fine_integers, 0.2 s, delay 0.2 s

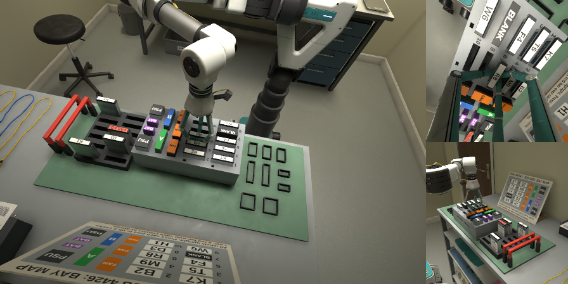R 462 -307 933, 3 1 -100, 100 -2 3, 7, tips 0 -14 197, 3 7 196, -3 7 195. Base. Camera 870 -250 1538, -56 -1 -83, -16 98 10
46232,-30714,93346,22345,21879,540,694,0,-1410,19690,336,708,19618,-285,712,19550,0,0,0

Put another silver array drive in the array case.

46289,-30864,94658,22485,22051,297,1098,0,-1750,19718,596,833,19656,-545,829,19589,-18,-3,2
